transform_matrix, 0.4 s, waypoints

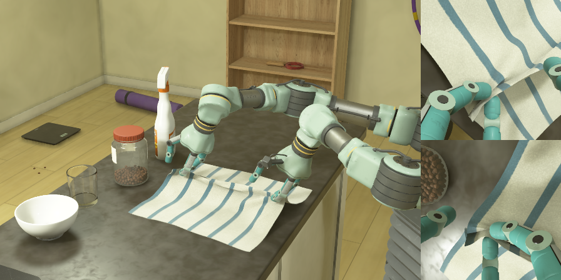R 675 -432 64, 28 -31 -91, -59 69 -42, 29, tips 0 -50 147, 9 2 146, -8 4 146. L 498 -214 64, 28 -32 -90, 59 -69 43, 42, tips 0 69 147, 8 -3 146, -8 -3 146. Camera 1129 1117 833, -30 -87 -39, -95 33 0
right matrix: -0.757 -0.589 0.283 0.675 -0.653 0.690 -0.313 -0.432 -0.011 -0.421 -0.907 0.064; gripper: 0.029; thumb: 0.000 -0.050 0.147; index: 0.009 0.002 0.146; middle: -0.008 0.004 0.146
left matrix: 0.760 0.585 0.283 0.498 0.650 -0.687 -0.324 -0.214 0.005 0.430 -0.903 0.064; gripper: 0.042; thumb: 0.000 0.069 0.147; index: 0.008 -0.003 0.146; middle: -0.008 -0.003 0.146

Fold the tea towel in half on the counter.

right matrix: -0.908 -0.373 0.193 0.621 -0.419 0.831 -0.367 -0.406 -0.023 -0.413 -0.910 0.140; gripper: 0.014; index: 0.004 0.002 0.144; middle: -0.004 0.003 0.144
left matrix: 0.904 0.368 0.220 0.505 0.426 -0.824 -0.374 -0.156 0.044 0.432 -0.901 0.140; gripper: 0.027; thumb: 0.000 0.070 0.147; index: 0.004 -0.002 0.144; middle: -0.003 -0.002 0.144
